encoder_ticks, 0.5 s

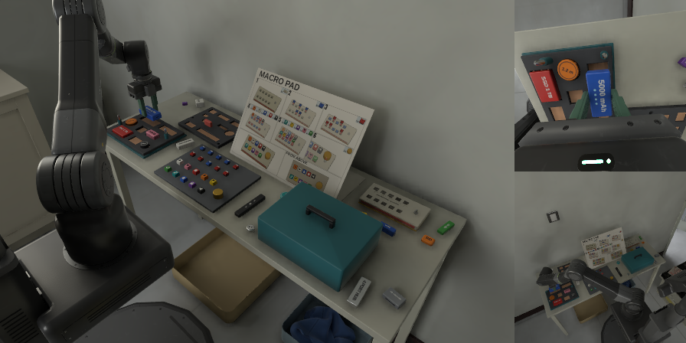R joints -52 64 54 0 62 -38, 519 482 65, 0 0 -100, 100 0 0, 39. Torso joints 450. Base. Camera -116 -669 759, 57 54 -62, 68 -73 -1
1456,2779,2658,2046,2756,1614,39,450,0,0,2048

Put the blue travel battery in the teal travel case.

1452,2790,2647,2045,2754,1612,30,450,0,0,2048
